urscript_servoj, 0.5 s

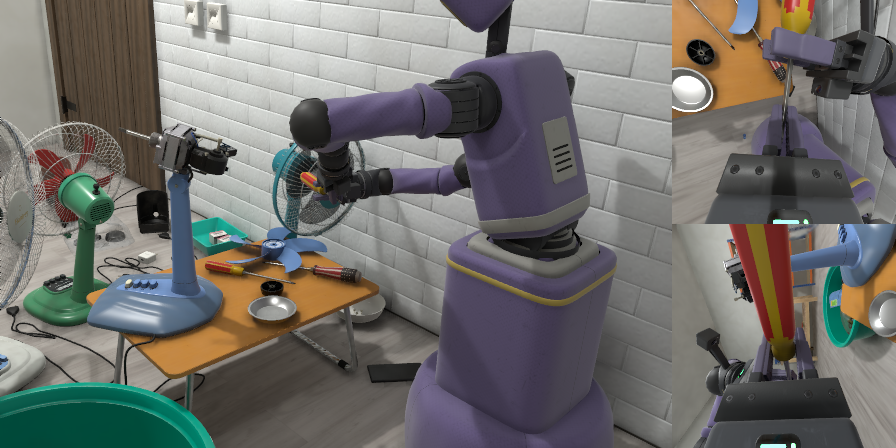R joints 47 -9 -13 52 95 -57 -14, 495 112 520, 31 95 0, 0 0 -100, 23. L joints 105 60 -110 118 67 -40 52, 429 122 526, 31 -40 -87, -28 -91 31, 5. Torso joints 18. Camera -560 1122 1053, 65 -66 -39, -70 -71 3
servoj([0.8209, -0.1639, -0.2187, 0.9078, 1.6538, -0.9960, -0.2436]) # right
rq_move(170) # right
servoj([1.8351, 1.0480, -1.9185, 2.0528, 1.1724, -0.6904, 0.9053]) # left
rq_move(237) # left
set_torso([0.018])

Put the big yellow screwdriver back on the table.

servoj([0.8231, -0.1608, -0.2212, 0.9084, 1.6532, -1.0028, -0.2375]) # right
rq_move(91) # right
servoj([1.8368, 1.0470, -1.9183, 2.0471, 1.1802, -0.6905, 0.8985]) # left
rq_move(255) # left
